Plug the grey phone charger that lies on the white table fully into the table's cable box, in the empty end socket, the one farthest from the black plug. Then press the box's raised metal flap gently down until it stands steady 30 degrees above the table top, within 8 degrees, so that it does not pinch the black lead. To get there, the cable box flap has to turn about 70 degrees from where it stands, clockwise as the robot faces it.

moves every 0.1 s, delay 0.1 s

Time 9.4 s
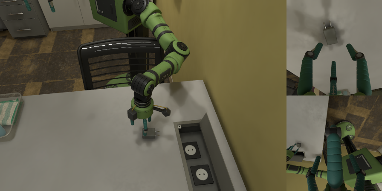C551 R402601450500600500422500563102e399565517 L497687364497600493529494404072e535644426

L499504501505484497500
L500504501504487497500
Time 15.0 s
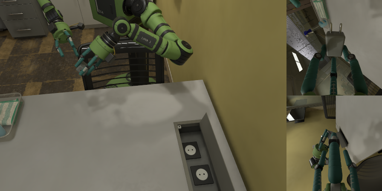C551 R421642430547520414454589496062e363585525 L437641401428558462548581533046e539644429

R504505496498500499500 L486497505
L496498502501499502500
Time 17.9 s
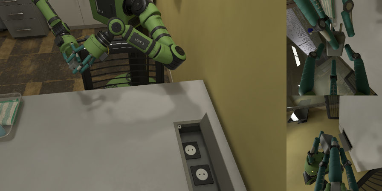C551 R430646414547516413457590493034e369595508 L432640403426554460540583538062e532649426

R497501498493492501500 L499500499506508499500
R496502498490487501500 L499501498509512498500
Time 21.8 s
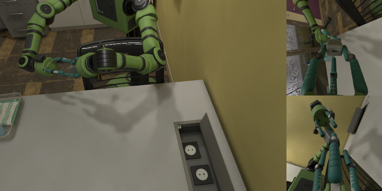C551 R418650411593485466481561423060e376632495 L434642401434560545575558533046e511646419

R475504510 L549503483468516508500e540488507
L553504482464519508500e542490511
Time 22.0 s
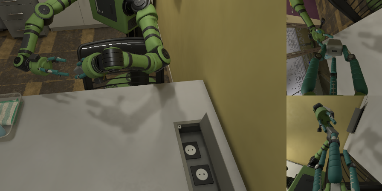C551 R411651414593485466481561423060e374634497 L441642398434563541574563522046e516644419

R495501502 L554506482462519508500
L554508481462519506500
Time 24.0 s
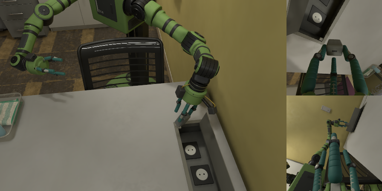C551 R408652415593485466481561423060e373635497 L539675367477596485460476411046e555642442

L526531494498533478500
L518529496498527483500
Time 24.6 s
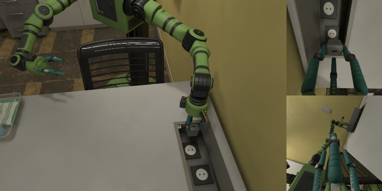C551 R408652415593485466481561423060e373635497 L550689364501599487420493441046e556640441

hold
hold
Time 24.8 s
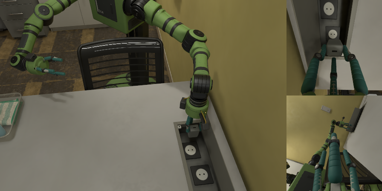C551 R408652415593485466481561423060e373635497 L551690364502599486419493442046e556640441

L502509497e500495500
L505520494e498494497
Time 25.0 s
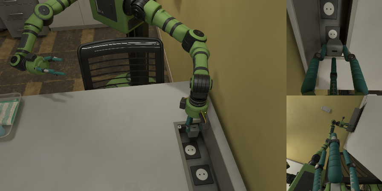C551 R408652415593485466481561423060e373635497 L550690364502599486419493442046e556640441

L507534492e495499496
L506542492
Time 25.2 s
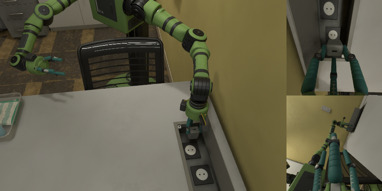C551 R408652415593485466481561423060e373635497 L551694363502599487419494442046e555639441

L504548494
L502549496499500500500
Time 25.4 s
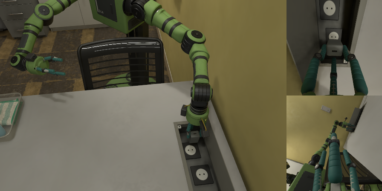C551 R408652415593485466481561423060e373635497 L552702362501599487419493442046e554640440

L501542498
L500531499
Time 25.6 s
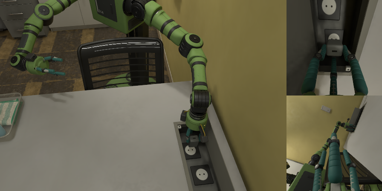C551 R408652415593485466481561423060e373635497 L553710361501599486419493442046e552644439

L500517500
hold
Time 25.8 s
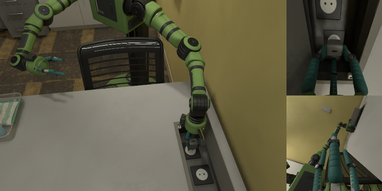C551 R408652415593486466481561423060e373635497 L553715361501599486419493442046e550648439

hold
hold
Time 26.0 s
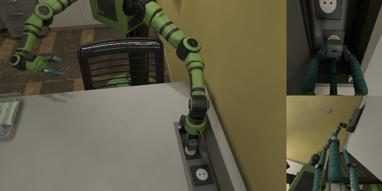C551 R408652415593485466481561423060e373635497 L553716361502599486419493442046e550649438

hold
L501501500
L501503501
L501505501
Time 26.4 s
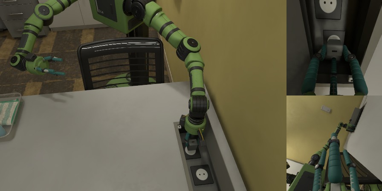C551 R408652415593485466481561423060e373635497 L553716361502599486419493442046e550649439

L501506501
L500506500
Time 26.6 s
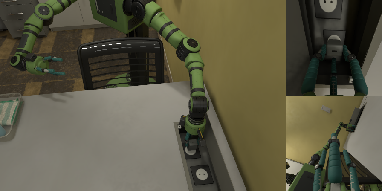C551 R408652415593485466481561423060e373635497 L553717362502599486419493442046e550649439

L500506500
L500507500
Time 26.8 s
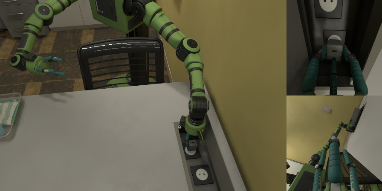C551 R408652415593485466481561423060e373635497 L553718362502599486419493442046e549650439

L500507500
L500507500
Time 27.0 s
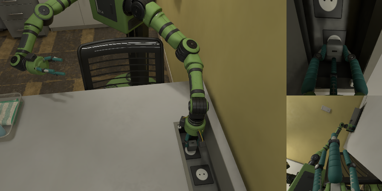C551 R408652415593485466481561423060e373635497 L553719362502599486419493442046e549650439

L500508500
L500510499
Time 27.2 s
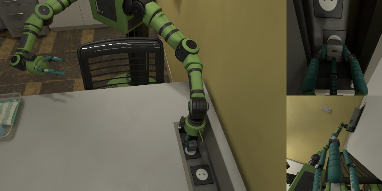C551 R408651415593485466481561423060e373635497 L553720362502599486419493442046e549651438

L500512499
L500513499
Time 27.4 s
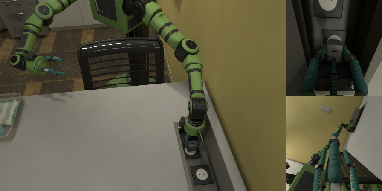C551 R408651416593485466481561423060e373635497 L553721362502599486419493442046e548651438

L500511499
L500512500
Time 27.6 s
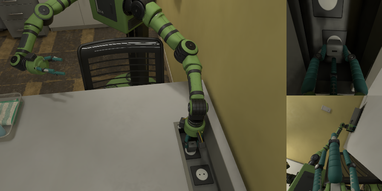C551 R408651416593485466481561423060e373635497 L553722362502599486419493442046e548652438

L500515500
L500517499
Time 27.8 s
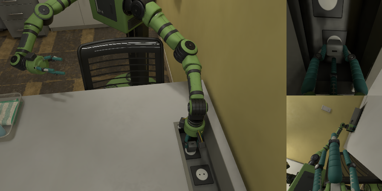C551 R407651416593485466481560423060e373635497 L553722362502599485419493442046e547652438

L500518500
L500520500
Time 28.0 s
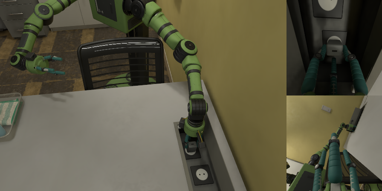C551 R407651416593485466481560422060e373635497 L553722362502599485419492442046e547652438

L500522501
L500523501
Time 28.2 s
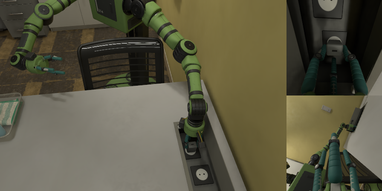C551 R407651416593485466481560422060e373635497 L553722361502599484419492442046e547653438

hold
hold
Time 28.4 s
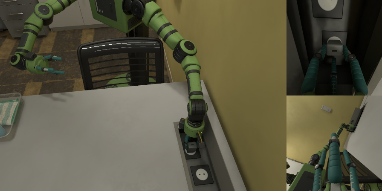C551 R407651416593485466481560422060e373635497 L553723362502599484419492442046e547653438

hold
L500512500
L500505500
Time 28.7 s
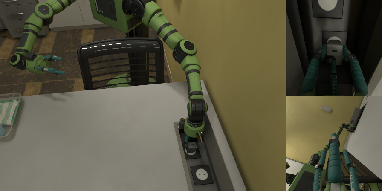C551 R407651416593485466481560422060e373635497 L553723362502599484419492442046e547653438

L500501500
L500497501
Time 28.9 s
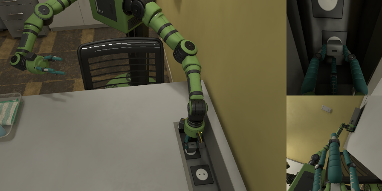C551 R408651416593485466481560423060e373635497 L553723361502599484419492442046e547653438

hold
L499496501
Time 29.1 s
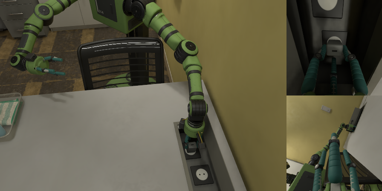C551 R408652415593485466481561423060e373635497 L553723361502599485419493442046e548652438

hold
hold
hold
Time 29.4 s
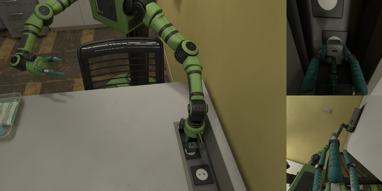C551 R408652415593486466481561423060e373635497 L553723361502599486419493442046e548652438

L500496501500500500510
L500496501500500500508
hold
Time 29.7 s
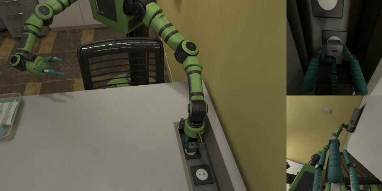C551 R408652415593486466481561423060e373635497 L553723362501599486419493442048e548652438

hold
L500498500
